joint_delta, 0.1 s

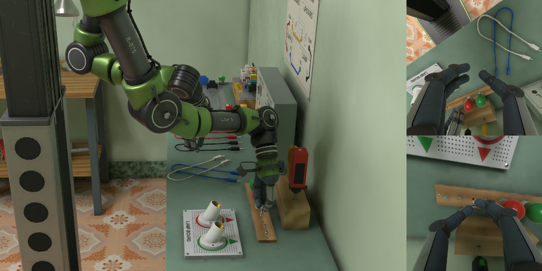R joints -30 15 63 -35 -90 -69, 492 -53 68, -1 5 -100, -21 98 5, 13, tips 0 -11 146, 12 10 148, -12 28 153. L joints -33 -24 116 -40 -91 -94, 314 156 155, 0 0 -100, 58 81 0, 16, tips 0 17 145, 12 -16 147, -12 -16 147. Torso joints 816. Base. Camera 227 -1395 906, 6 91 -42, 100 -6 1

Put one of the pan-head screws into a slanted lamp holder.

R488422674489477376508t500501499i500498499m500524500 L499500500500500501501t500500500i500500500m500500500 B500500500
